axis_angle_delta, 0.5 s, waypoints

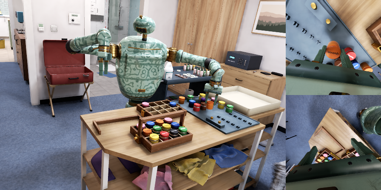R 471 -330 273, 20 1 -98, -93 31 -19, 110. L 534 380 109, 0 0 -100, -64 -77 0, 45. Base. Camera 1723 -439 617, -90 26 -35, 24 97 10

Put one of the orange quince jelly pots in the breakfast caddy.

right position: 0.0 0.0 0.0
left position: 3.4 -11.7 3.9; rotation: 0.00 0.01 -1.00 33.7; gripper: 3.5
base: 0.0 0.0 0.0
